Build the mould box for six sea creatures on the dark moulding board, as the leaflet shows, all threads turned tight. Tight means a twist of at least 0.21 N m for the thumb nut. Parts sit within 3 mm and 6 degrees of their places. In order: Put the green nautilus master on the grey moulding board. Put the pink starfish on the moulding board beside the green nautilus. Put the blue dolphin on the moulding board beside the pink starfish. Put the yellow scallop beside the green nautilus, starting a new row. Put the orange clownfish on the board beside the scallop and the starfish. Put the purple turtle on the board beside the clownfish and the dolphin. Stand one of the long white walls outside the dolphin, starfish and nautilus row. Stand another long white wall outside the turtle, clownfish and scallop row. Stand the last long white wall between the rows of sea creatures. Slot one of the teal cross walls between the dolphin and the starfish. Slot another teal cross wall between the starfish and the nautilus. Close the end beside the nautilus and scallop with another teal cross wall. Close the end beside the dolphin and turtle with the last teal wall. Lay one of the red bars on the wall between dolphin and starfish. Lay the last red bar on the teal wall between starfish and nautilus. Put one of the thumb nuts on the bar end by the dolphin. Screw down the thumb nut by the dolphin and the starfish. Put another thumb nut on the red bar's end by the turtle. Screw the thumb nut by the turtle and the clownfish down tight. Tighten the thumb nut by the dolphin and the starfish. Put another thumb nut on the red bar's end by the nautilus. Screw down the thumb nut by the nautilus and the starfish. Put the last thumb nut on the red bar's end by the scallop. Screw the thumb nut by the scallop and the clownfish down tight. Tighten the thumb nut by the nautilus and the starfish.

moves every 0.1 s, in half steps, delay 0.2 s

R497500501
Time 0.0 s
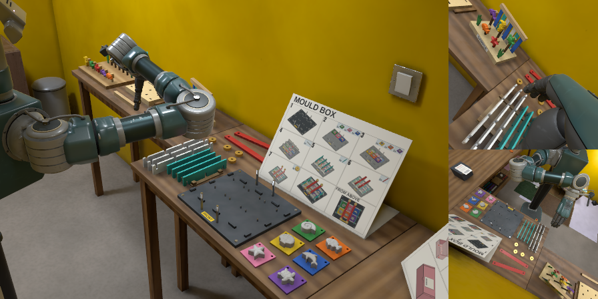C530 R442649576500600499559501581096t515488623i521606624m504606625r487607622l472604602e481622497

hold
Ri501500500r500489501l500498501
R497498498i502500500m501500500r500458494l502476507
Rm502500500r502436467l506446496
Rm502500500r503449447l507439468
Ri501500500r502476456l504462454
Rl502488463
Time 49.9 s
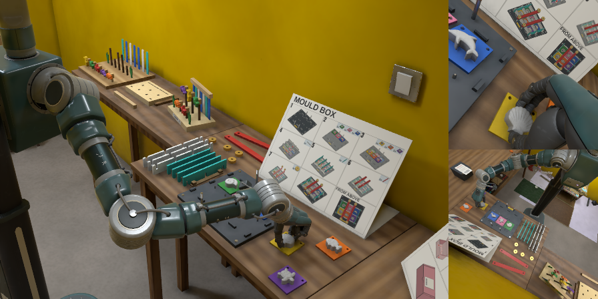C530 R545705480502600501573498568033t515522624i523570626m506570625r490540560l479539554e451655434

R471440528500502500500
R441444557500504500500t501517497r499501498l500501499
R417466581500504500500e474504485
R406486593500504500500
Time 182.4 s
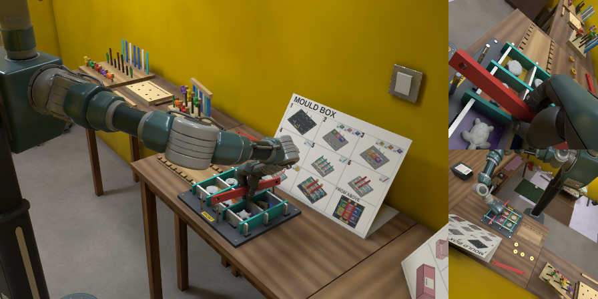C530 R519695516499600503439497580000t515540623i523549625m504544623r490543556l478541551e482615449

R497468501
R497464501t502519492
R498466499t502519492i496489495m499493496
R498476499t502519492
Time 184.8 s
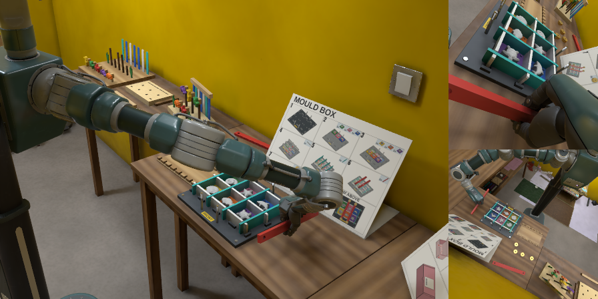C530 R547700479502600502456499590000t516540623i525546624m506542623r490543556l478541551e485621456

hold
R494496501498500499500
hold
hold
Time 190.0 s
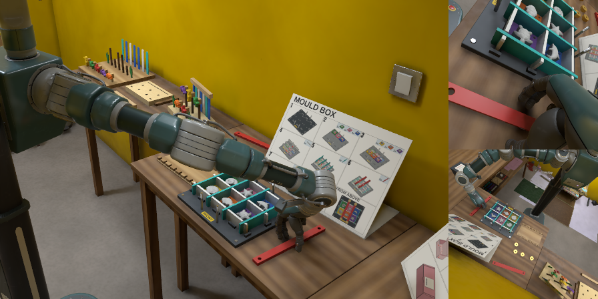C530 R548706478509599486458516589056t515511625i524584626m506581626r490540566l478539560e484620455

Ri500498499
Ri500498499
R496496499i500500499
Ri500501500
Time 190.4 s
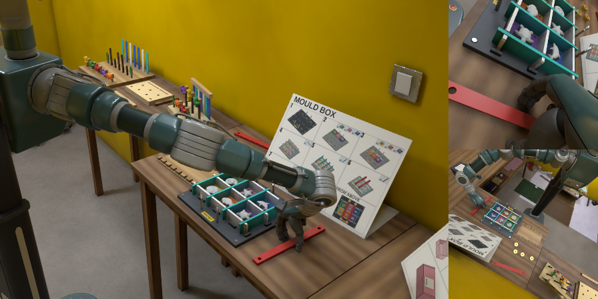C530 R548706478509599485458517589055t515511625i524581625m506582625r490540566l478539560e484620455

hold
hold
R494498501
R492498504 B500498500
R488498506 B500495500
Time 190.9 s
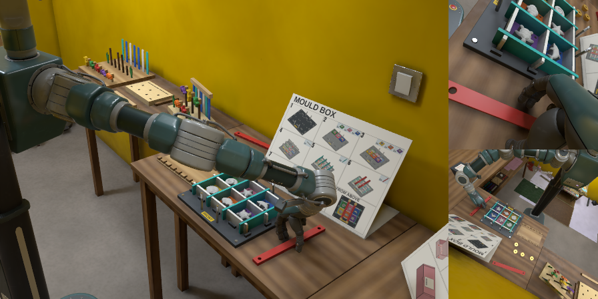C530 R548706478509598485458517589055t515511625i524582625m506582625r490540566l478539560e484619454

R483498510 B500491500
R479498512 B500489500
R475498514 B500486500
R473498515 B500485500
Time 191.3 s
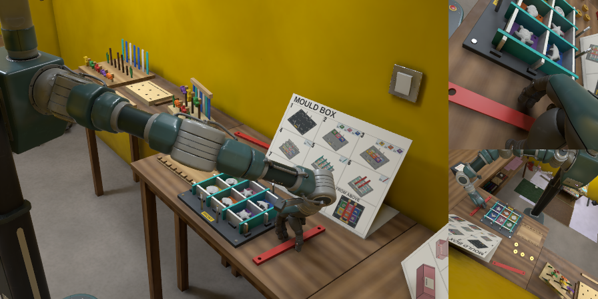C530 R547706478509598485458517589056t515511625i524582625m506582625r490540566l478539560e485619452

R471498517 B500485500
R475498514 B500487500
R478498514 B500488500
R480498511 B500491500
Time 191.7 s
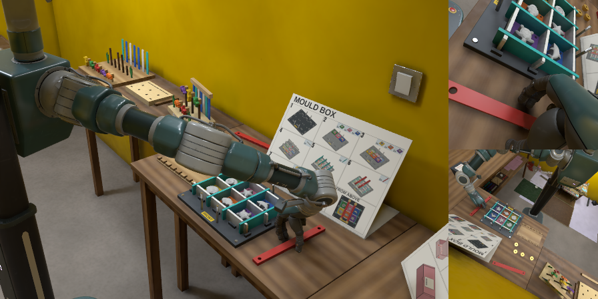C530 R548706478509598485458517589056t515511625i524582625m506582625r490540566l478539560e488616445

R487498505 B500494500
hold
R496496502
hold
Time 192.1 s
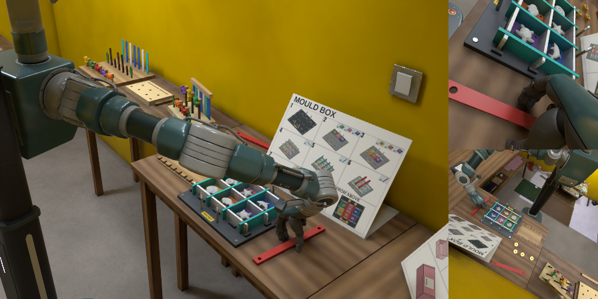C530 R548706478509598485458517589056t515511625i524582625m506582625r490540566l478539560e490615441

hold
hold
Ri500499500
R497498501505496503500t500506500i500494500m500494500
R497498501510492507500t500511500i500490500m500489500
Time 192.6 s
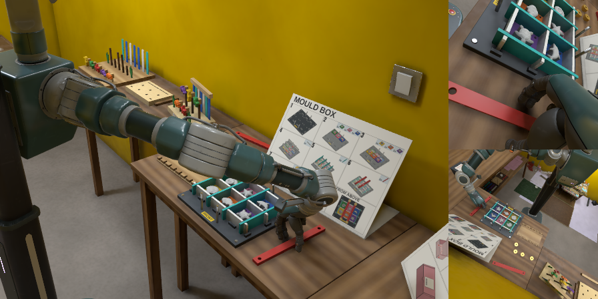C530 R548705478509598485458517589056t515511625i524582625m506582625r490540566l478539560e490615441

R499500502511488508500t500506500i499497500m500497500l500500499
R500500500513488506500t500500499i500499500m500499500
R499500502513488506500t500503500i500497500m500497500
R499500502514490507500t500506499i500496500m500495499
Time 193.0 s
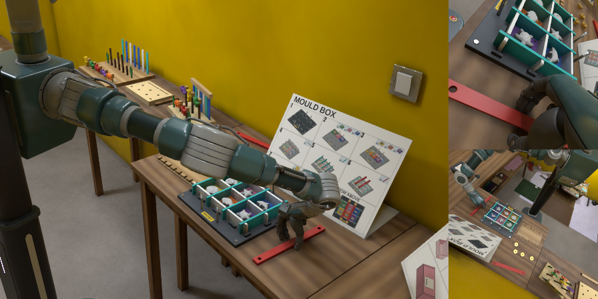C530 R548706478506599491453511588040t515519625i524574625m506574625r490540566l478539560e491617443

R499500502514490507500t501515498i499493499m500492498r500500497l501501498
R499500502513490506500t500501500i500499500m500499500r499500500l501500501
R497502501t500504500i500497500m500498500l501500500
R497504501t499494501i500501500m500502501r500500502l500500501
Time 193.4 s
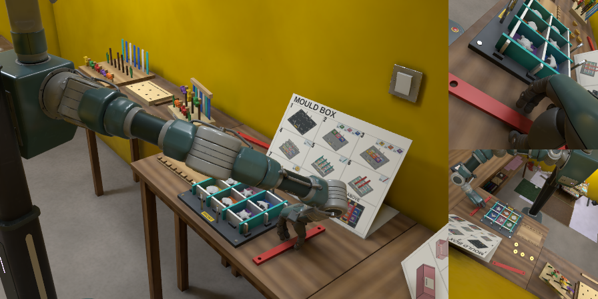C530 R548706479502600501446500584031t515525624i524571625m506571624r490540565l478539559e493620447

R496504499500500500500
R496504499
hold
R497502501
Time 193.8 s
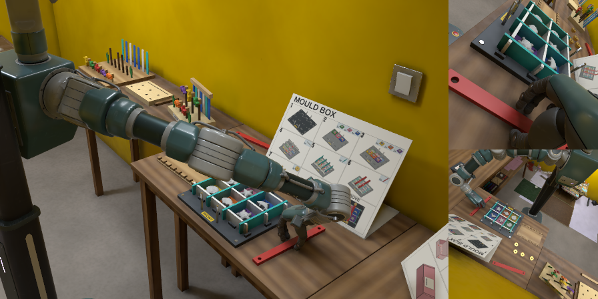C530 R548707479500600504444497583031t515524624i523570625m506571625r490540566l479539559e494623450

Ri500501501
hold
Rt500498501
R494502501
R494504501
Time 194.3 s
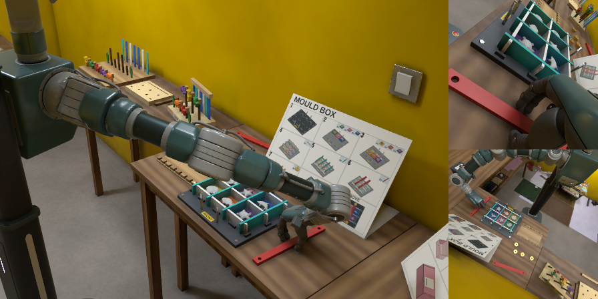C530 R548707479500600504444497583033t515524624i523572626m506571625r490540566l479539559e494623450

Rt500498501
R496506499t500498500
Rt500497500
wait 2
Rt500500501i500496500m500498501
Rt500503501i500494500m500496501
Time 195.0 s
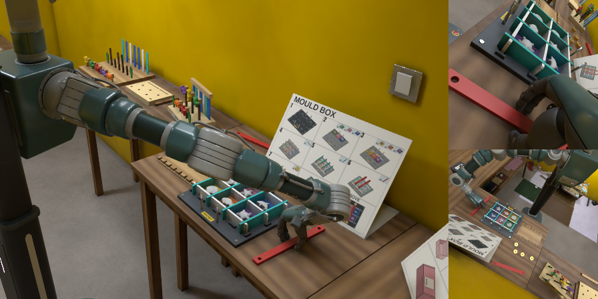C530 R548707479500600503444497583033t515523624i523572626m506571625r490540566l479539559e494623450

Ri500494499m500495500
Rt500505500i500494500m500494500
Rt500506500i500494500m500494500
Rt500506500i500501500m500495500
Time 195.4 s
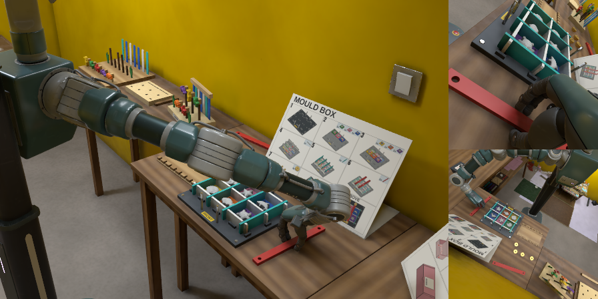C530 R548707479501600503444498583027t515525625i523566625m506567626r490540566l479539559e494623450

R493506503t500507500m500494500
Rt500508499m500494499
Rt501505499i500499500m500499499
Rt501510497i500496499m500497498r500500499
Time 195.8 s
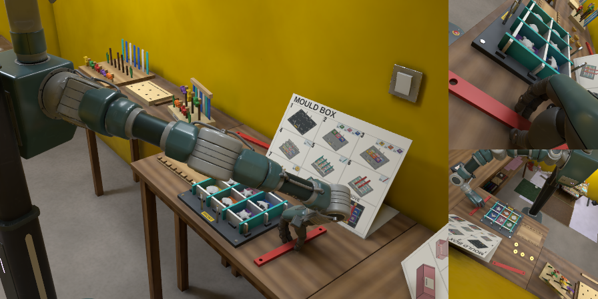C530 R548707479501600503444498583022t514526626i523566625m506561626r490540566l479539559e494623450

Rt502516495i499493498m500495497r500500497l500500497
Rt502521494i499492498m500492497l501500497
Rt502519495r500500497
Rm499491496r500500497l501501498
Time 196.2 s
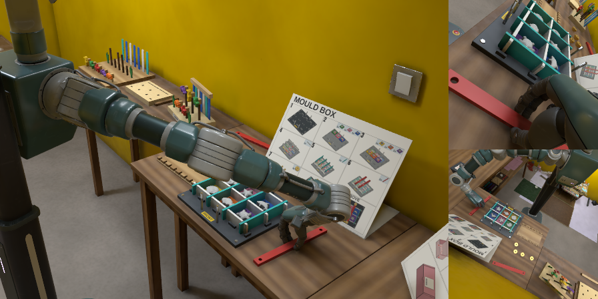C530 R549707479501600503444498583018t515529624i523562624m507561625r490540564l479539558e494623450

Rt501517495r500500497l500500498
Rr500500497l500500498
Rr500500497l500500498
hold
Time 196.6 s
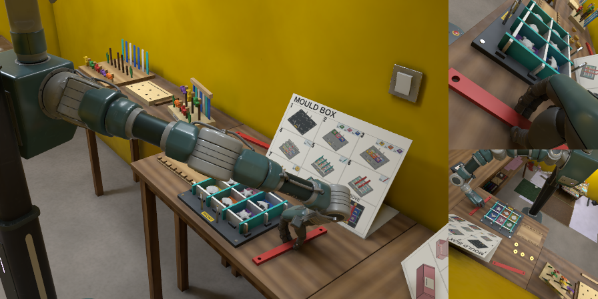C530 R548707479501600503444498583017t515529624i523562625m506561625r490540561l479540555e494623450

R493500503r500501497l500501498
R493490503
R492476504
R490458508r499501499l500501499
R475446526500498500500
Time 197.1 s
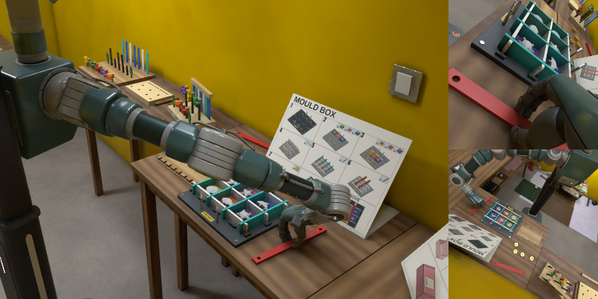C530 R548707479500600503444497583017t515529624i523562625m506561625r490541557l478541552e494622450

R451442556500496500500
R431444586500494500500r500502499
R420452598502494501500
R416456603503494499500
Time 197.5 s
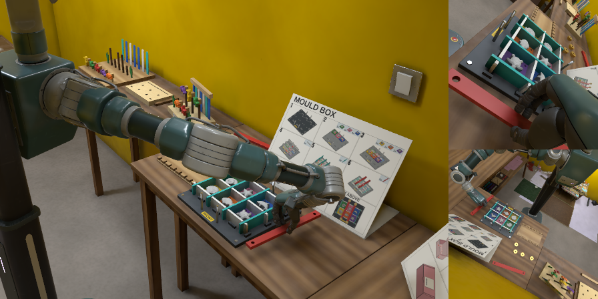C530 R542697487500600503442497582017t515529624i523562625m506561625r490541557l478542551e491616443

R418460601503494499500
R423466593
R435478576502496501500
R455492551
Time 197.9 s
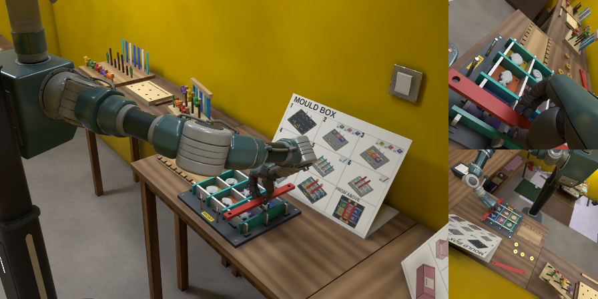C530 R526688507500600504439497579017t515529624i523562625m506561625r490543556l478542551e488612438

R478504524
R494508505500500500500
hold
Rt500516496
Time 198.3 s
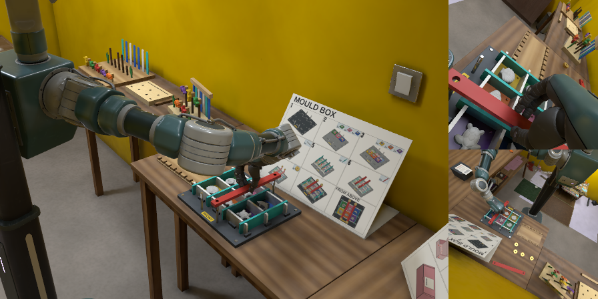C530 R519688516499600504438496578017t515529624i523562625m506561625r490543556l478542551e489612439

hold
hold
R497498501499498502500
R497500501499498504500
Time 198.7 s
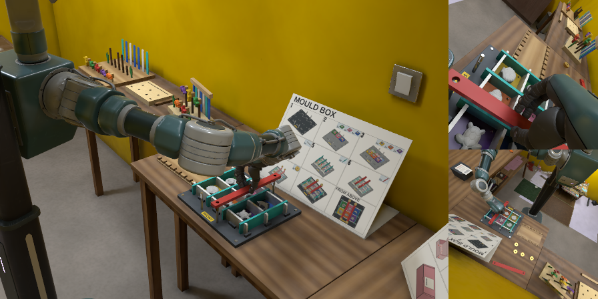C530 R519688516499600504438496578017t515529625i523562625m506561625r490543556l478542551e489613439

R497500501499498504500
R496502499
R496502499
R496504499
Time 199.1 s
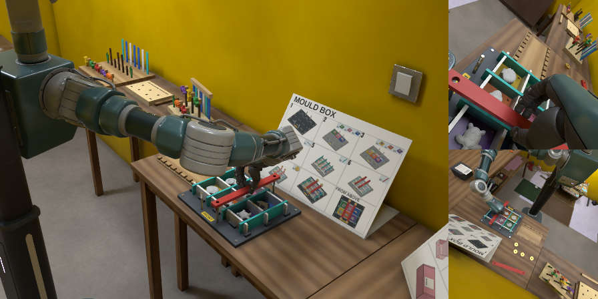C530 R519688516497600504437495577017t515529625i523562625m506561625r490543556l478542551e490613440

R498502499
R498502499
R498502499
R497502501
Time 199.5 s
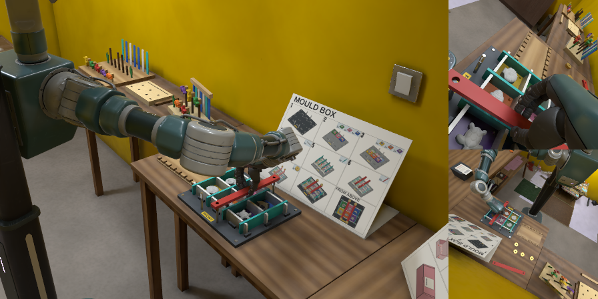C530 R519689516497600504437495577017t515529625i523562625m506561625r490543556l478542551e490614441

hold
hold
hold
R496506499498500499500
R496512499497502498500
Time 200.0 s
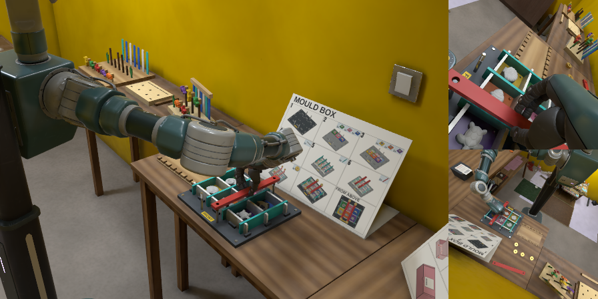C530 R519690516497600504437495577017t515529625i523562625m506561625r490543556l478542551e490614441

R496518499
R497516501
R497512501
R497508501
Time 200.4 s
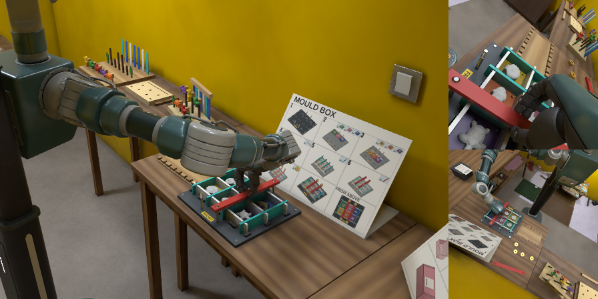C530 R519693516498600502438497578017t515529625i523562625m506561625r490543556l478542551e490614441

R497506501501500498500
R497506501
hold
Rt499516495i499493498m500492497
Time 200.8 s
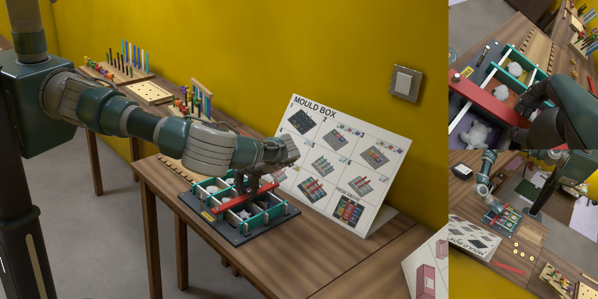C530 R519695517498600503437497578017t515529625i523562625m506561625r490543556l478542551e491615442

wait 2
Rt500508498i500497499m500496498
Rt500499500i501500500m499500500
Ri500501500m500501500
Rt500498500i500502500m500501500
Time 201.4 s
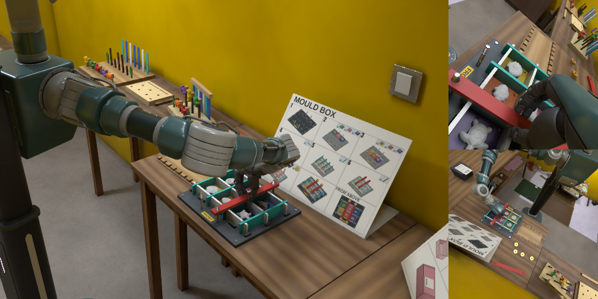C530 R519695517498600503438497578018t515529625i523562625m507562626r490543556l478542551e491615442

Rt500498500i499502500m500502500
Rt500497500i500503500m500503500
Rt500492500i500507500m500508500r500499504l500499501
Rl501498505
Rr500498507l500499504
